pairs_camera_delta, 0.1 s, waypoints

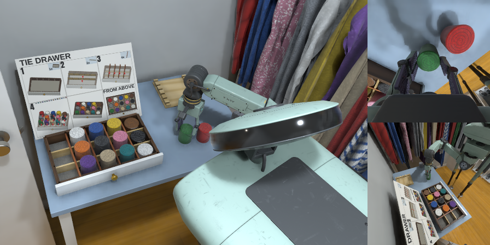R 12 20 1361, -12 69 71, 88 40 -24, 52. Base. Camera 1056, 12 -69 -72

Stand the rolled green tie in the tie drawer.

position x=+0 y=-41 z=-48 rotation rx=+0.0 ry=+0.5 rz=+0.3 grip=-8 | base forward=+0 left=+0 turn_left=+0.0
